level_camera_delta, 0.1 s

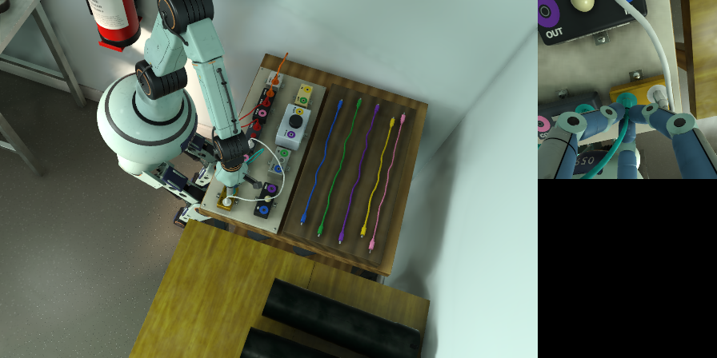R -12 1343 607, 1 100 -1, -89 0 -45, 4, tips 0 -11 148, 8 6 146, -8 4 147. Base. Camera 2196, 7 90 43, 100 -8 0

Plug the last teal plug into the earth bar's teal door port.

R499509501500500500497t500504499i499496500m500500500 B500500500
